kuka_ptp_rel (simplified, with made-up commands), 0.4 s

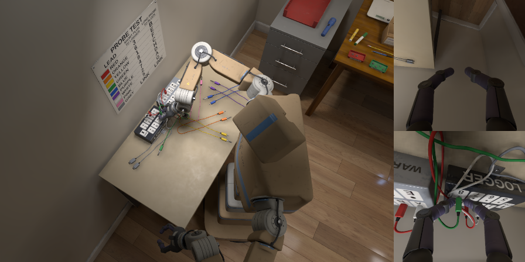R joints 105 34 -121 112 -67 -37 93, 496 -306 66, 59 -19 -78, 29 96 -2, 16, tips 0 -16 146, 0 16 147. L joints 117 70 -109 139 -63 -27 55, 428 321 165, 67 -12 -73, 17 99 -1, 20, tips 0 18 146, 0 -18 147. Torso joints 451. Base. Camera 257 422 1389, 3 -43 -90, -100 -4 -2

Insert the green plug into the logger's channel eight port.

R: PTP_REL {A1 3.13, A2 0.80, A3 1.98, A4 0.61, A5 -2.32, A6 4.50, A7 -0.18}
R: GRIP(18.7)
R: SET_thumb({thumb_x 0.0, thumb_y 0.4, thumb_z 0.0})
R: SET_index({index_x 0.0, index_y -1.1, index_z 0.3})
L: PTP_REL {A1 0.00, A2 0.05, A3 -0.01, A4 0.08, A5 0.00, A6 -0.04, A7 0.01}
L: GRIP(19.7)
